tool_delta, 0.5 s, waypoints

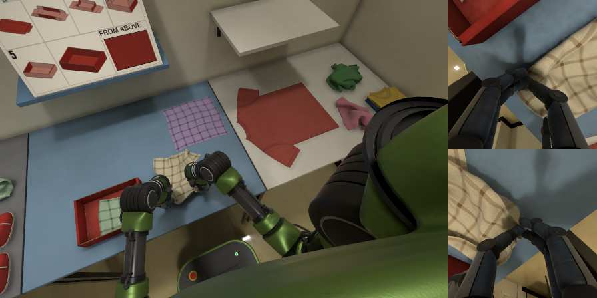R -90 792 296, 1 100 0, 94 -1 -35, 0, tips 0 -5 145, 12 4 146, -12 4 147. L -213 791 240, 0 100 -1, 21 0 98, 0, tips 0 5 145, 12 -1 147, -12 -3 147. Base. Camera 842, 0 86 50, 100 0 0

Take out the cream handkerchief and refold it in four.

R480519523t500528482i500479488m500475486 L483477524500500503500t500479488i500518490m500519489
